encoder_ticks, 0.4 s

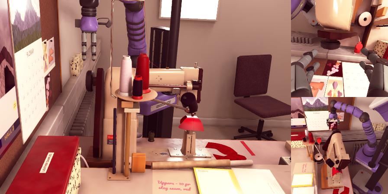R joints -40 21 -30 68 10 92 -41, 522 166 1240, 2 -1 -100, 60 80 0, 106, tips 18 -61 147, 18 61 147, -18 60 147, -18 -61 146. Torso joints 555. Camera 1262 1133 1515, -70 -62 -35, -67 74 5
1594,2292,1707,2824,2158,3097,1584,106,18,-61,147,18,61,147,-18,60,147,-18,-61,146,555

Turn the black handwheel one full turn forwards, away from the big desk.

1680,2382,1702,2800,2201,3190,1594,106,18,-61,147,18,61,147,-18,61,147,-18,-61,146,555
